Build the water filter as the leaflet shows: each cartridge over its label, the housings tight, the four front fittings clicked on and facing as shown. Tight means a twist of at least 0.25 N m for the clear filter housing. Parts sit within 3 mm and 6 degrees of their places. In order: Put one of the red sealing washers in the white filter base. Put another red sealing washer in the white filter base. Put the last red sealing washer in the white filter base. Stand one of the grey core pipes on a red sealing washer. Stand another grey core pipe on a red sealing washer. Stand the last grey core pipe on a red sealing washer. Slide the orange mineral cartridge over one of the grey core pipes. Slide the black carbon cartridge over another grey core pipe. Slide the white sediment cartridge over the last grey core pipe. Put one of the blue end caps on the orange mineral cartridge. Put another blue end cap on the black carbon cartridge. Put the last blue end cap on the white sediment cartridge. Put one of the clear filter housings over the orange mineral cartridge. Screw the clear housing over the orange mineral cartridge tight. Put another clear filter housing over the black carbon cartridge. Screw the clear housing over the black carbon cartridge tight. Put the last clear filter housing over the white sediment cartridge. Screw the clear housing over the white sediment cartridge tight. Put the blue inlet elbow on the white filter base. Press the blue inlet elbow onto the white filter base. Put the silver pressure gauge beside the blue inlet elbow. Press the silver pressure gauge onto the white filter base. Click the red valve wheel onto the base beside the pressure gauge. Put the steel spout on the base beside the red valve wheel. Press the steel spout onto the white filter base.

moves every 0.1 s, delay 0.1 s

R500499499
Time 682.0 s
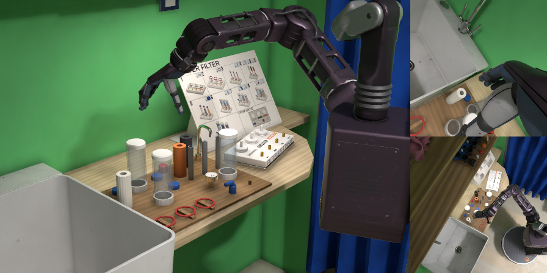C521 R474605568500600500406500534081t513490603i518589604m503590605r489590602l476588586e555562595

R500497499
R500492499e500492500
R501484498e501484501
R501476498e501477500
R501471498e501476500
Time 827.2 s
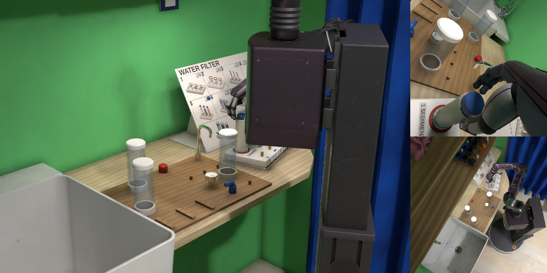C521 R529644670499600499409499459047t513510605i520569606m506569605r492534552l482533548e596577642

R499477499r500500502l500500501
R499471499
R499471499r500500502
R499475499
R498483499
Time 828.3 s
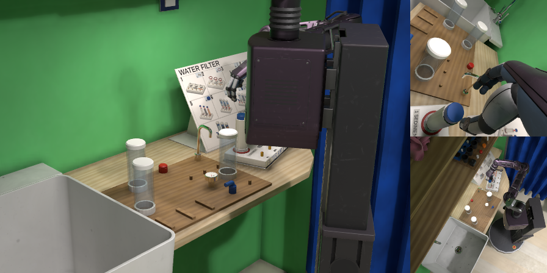C521 R529630670499600499409499459047t513510605i520569606m506569605r492534556l482533550e598572640

B488484472
B481476456
B479473452
B483478461
B491488479
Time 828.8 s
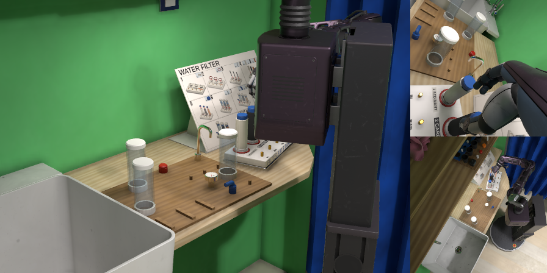C521 R554630681499600499405498470047t513510605i520569606m506569605r492534556l482533550e621572642

hold
B500501500
B500499498
B498497495
B497496493
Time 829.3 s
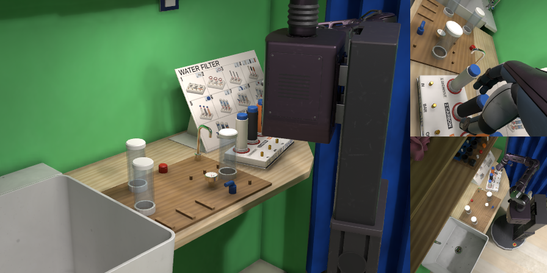C521 R558629681499600499404499472047t513510605i520568606m506569605r492534556l482533550e623572642

B496495492
B496494490
B496494489
B495494488
B494493488
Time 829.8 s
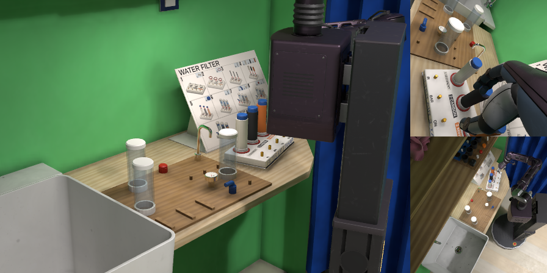C521 R565629683499600499403499475047t513510605i520568606m506569605r492534556l482533550e628572642

B494492487
B494492485
B494491484
B493491484
B493491484
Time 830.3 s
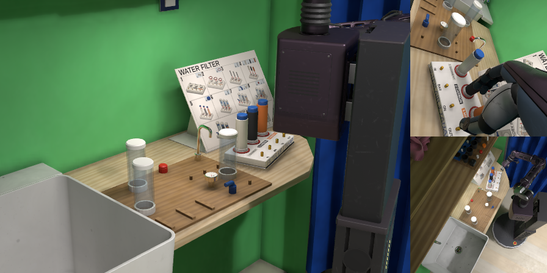C521 R576630686499600499402499480047t513510605i520568606m506569605r492534556l482533550e637572641

B493491484
B493491484
B494491484
B494491485
B494491485
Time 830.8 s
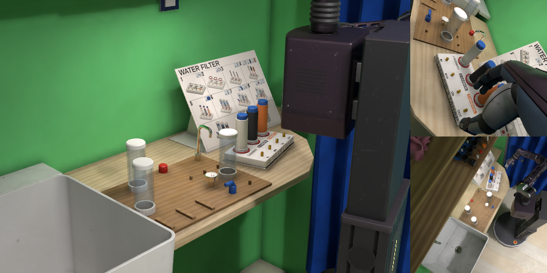C521 R589630688499600499401499485047t513510605i520568606m506569605r492534556l482533550e647572640

B493492486
B494492486
B494493486
B495493487
B495494489
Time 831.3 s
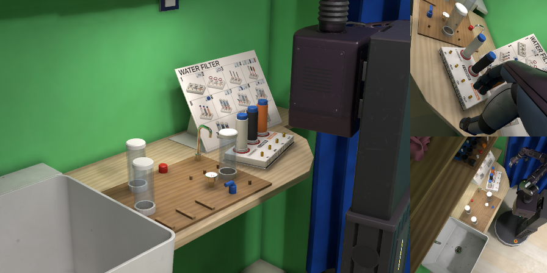C521 R601629689499600499400499490047t513510605i520568606m506569605r492534556l482533550e656572639

B496494491
B497495492
B497496493
B498497494
B498498496
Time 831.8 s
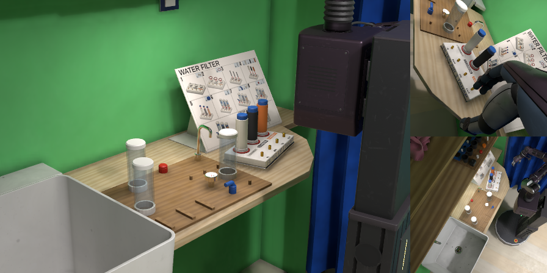C521 R608630690499600499400499494047t513510605i520568606m506569605r492534556l482533550e661572637

B499499497
hold
B500499499
B499499499
R499500500 B499498497
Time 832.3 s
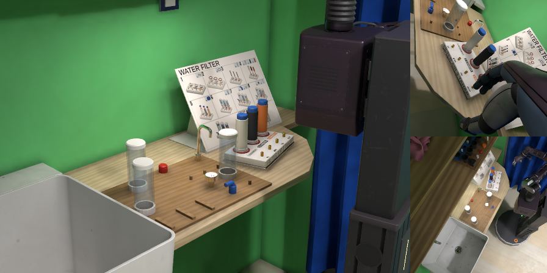C521 R610629690499600500400499495047t513510605i520568606m506569605r492534556l482533550e663572637

B498498496
B498497495
B497497494
B497496493
B497496493
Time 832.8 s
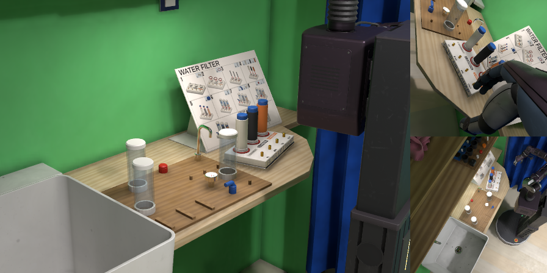C521 R613630690499600499400499496047t513510605i520568606m506569605r492534556l482533550e666572636

B497495493
B497495492
B497495492
B497496492
B497497493
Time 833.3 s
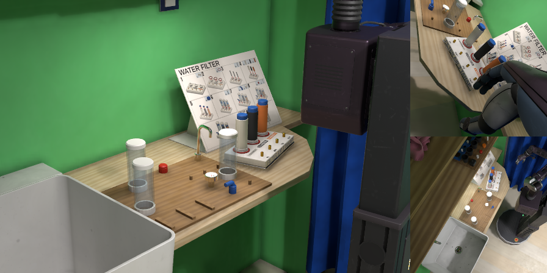C521 R619630691499600499400499499047t513510605i520568606m506569605r492534556l482533550e670572635

B497497494
B498497495
B498497495
B499498496
hold
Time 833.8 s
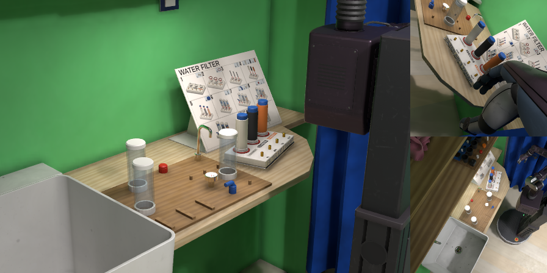C521 R624630690499600500400499501047t513510605i520568606m506569605r492534556l482533550e674572634

hold
hold
hold
hold
hold
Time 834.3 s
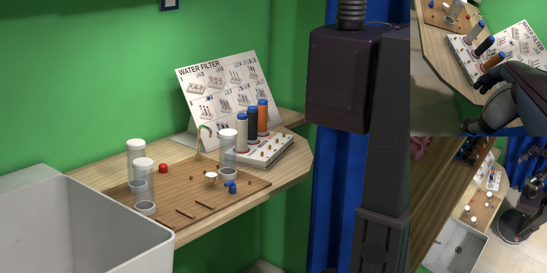C521 R625630690499600500400499501047t513510605i520568606m506569605r492534556l482533550e674572634

hold
hold
hold
hold
hold
hold
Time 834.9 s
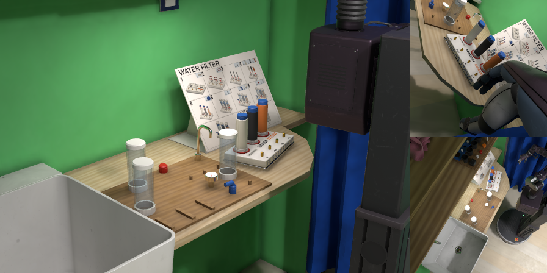C521 R625630690499600500400499501047t513510605i520568606m506569605r492534556l482533550e674572634

hold
hold
hold
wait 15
R485500499t500488500i500512500m500512500
R469501498500500499500i500513500
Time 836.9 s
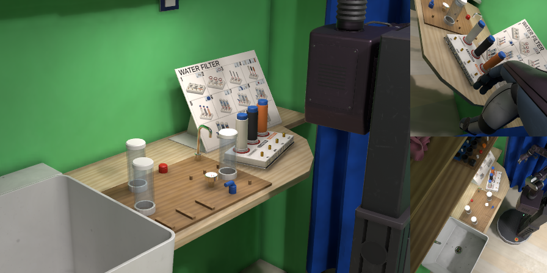C521 R625630690499600500400499502047t513509605i520569606m506569605r492534556l482533550e674572634

R453501497500500498500
R444501497500500497500
R440502497
R439502497500499498500
R439502496501499498500
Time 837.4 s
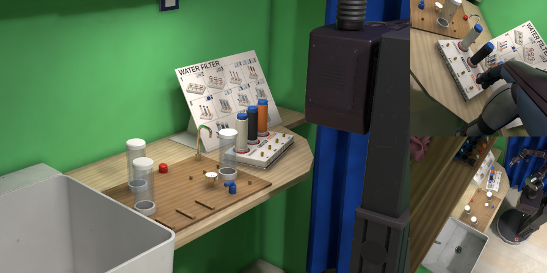C521 R597631689503600499400503501071t513498605i520581606m506581605r492534556l482533550e666570648

R439502494501500497500
R439502490500500498500
R441502486500500498500
R443502481500500498500
R444501477500500498500
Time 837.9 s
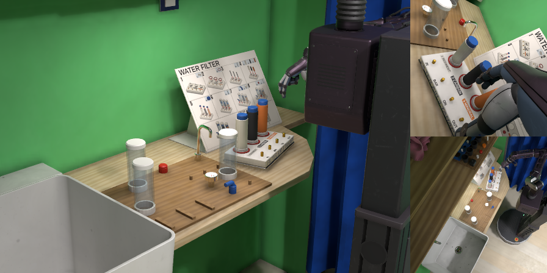C521 R571632685507600500400507500071t513498605i520581606m506581605r492534556l482533550e654573664

R446501472500500498500
R449502468500500498500
R453502464500500498500
R455502460500500498500e449514519
R457502455500500498500e445512516
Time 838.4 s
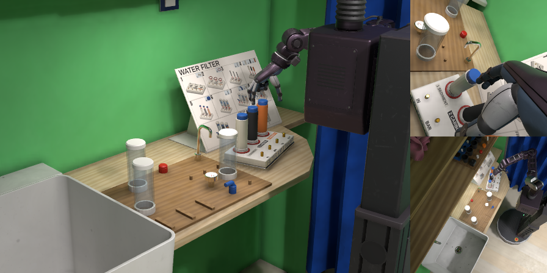C521 R546633670511599500401511500071t513498605i520581606m506581605r492534556l482533550e633582677

R460502454500500497500e445511513
R462502452e442513508
R463502452500500498500e438512503
R463502452500500498500e436506499
R465502455500500498500e437495495
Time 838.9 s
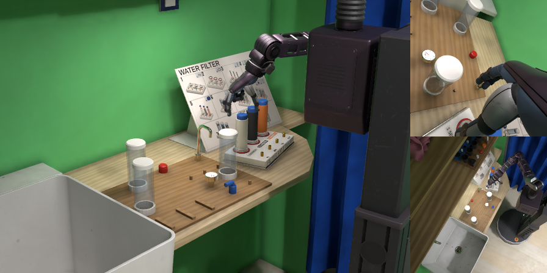C521 R526634647515599500401515500071t513498605i520581606m506581605r492534556l482533550e603588683

R473507465e452490494
R483511478500500499500e470497494
R493509489
hold
hold
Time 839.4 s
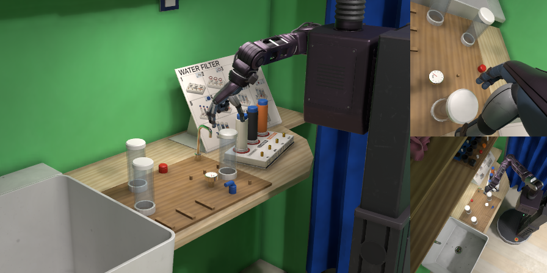C521 R516637635518598500402518500071t513498605i520581606m506581605r492534556l482533550e582587680

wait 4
R501500499
hold
hold
hold
R500508498501500500500
R500515498
R500519498
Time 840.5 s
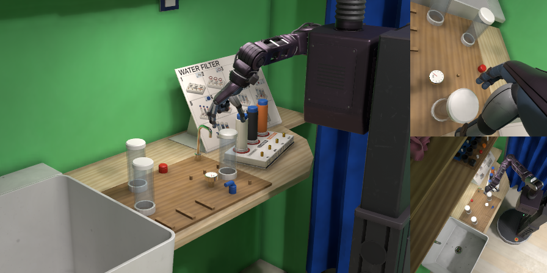C521 R517638635517598500402517500071t513498605i520581606m506581605r492534556l482533550e583588680

R500517498
R500516498
R500514499
R500509499
hold
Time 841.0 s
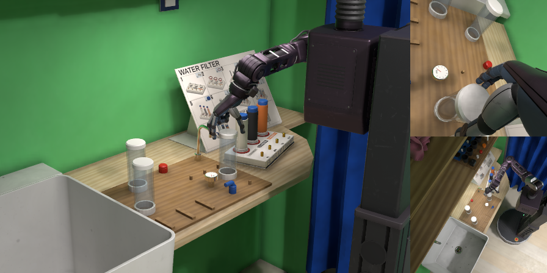C521 R517647634518598500402518500071t513498605i520581606m506581605r492534556l482533550e583593679

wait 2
Rt500505500i500497500m500495500
hold
Rt500505500i500497500
Rt500504500i500497500m500495500
Rt500505500m500495500
